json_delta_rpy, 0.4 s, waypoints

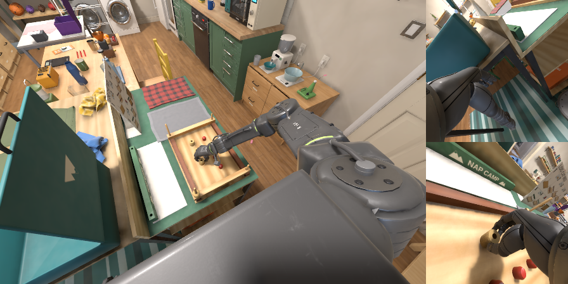R 480 -159 872, 3 3 -100, 65 76 4, 22, tips 13 22 104, 20 58 105, 5 55 105, -8 34 49, -18 33 45. L 141 321 892, 0 0 -100, -100 0 0, 81, tips 13 10 103, 18 -89 104, 3 -90 105, -11 -90 102, -24 -88 86. Base. Camera 115 -33 1606, 50 -26 -83, -47 -88 0

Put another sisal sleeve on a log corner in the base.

{"right": {"position": {"x": 0.2, "y": 0.0, "z": 26.0}, "grip": 0.09, "thumb": {"thumb_x": 1.7, "thumb_y": 20.0, "thumb_z": -6.0}, "index": {"index_x": -2.0, "index_y": -10.6, "index_z": -3.0}, "middle": {"middle_x": -0.2, "middle_y": -7.2, "middle_z": -2.9}, "ring": {"ring_x": 0.0, "ring_y": 1.7, "ring_z": -1.9}, "little": {"little_x": 0.1, "little_y": 1.0, "little_z": -1.4}}, "left": {"position": {"x": -0.1, "y": -0.2, "z": 0.1}, "rotation": {"roll": 0.0, "pitch": -0.1, "yaw": 0.0}}}
